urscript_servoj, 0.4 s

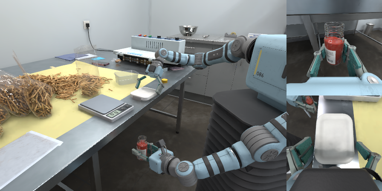R joints 13 63 90 93 -73 -46, 443 -390 779, 48 47 -74, 71 -71 0, 120. L joints 37 -11 29 84 -50 70, 545 -89 650, 46 -86 -21, -88 -47 0, 41. Torso joints 162. Camera 687 508 1173, -22 -88 -41, -97 24 2
servoj([0.2336, 1.1001, 1.5685, 1.6152, -1.2756, -0.8062]) # right
rq_move(1) # right
servoj([0.6402, -0.1991, 0.5128, 1.4589, -0.8677, 1.2230]) # left
rq_move(168) # left
set_torso([0.162])

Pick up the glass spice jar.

servoj([0.2333, 1.0980, 1.5684, 1.6075, -1.2789, -0.7963]) # right
rq_move(65) # right
servoj([0.6387, -0.1989, 0.5149, 1.4586, -0.8683, 1.2237]) # left
rq_move(223) # left
